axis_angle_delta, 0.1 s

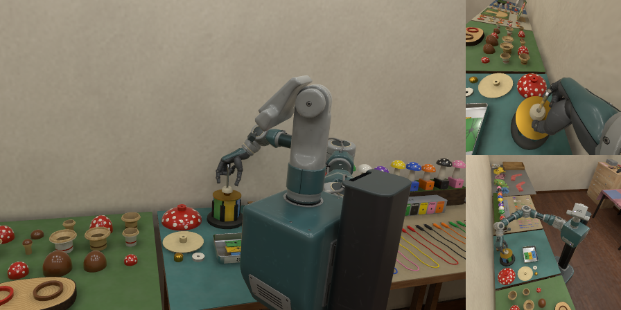R 592 -322 164, -18 32 -93, 87 50 0, 36, tips 15 12 125, 14 82 126, 6 43 73, -10 40 63, -21 39 58. Base. Camera -314 581 653, 67 -68 -29, -70 -71 5

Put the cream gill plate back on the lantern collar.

position: 0.1 0.0 4.8; gripper: 3.6; thumb: 0.0 -0.1 0.0; index: 0.0 -0.1 0.0; middle: 0.0 0.0 0.1; ring: 0.0 0.0 0.1; little: 0.0 0.0 0.1
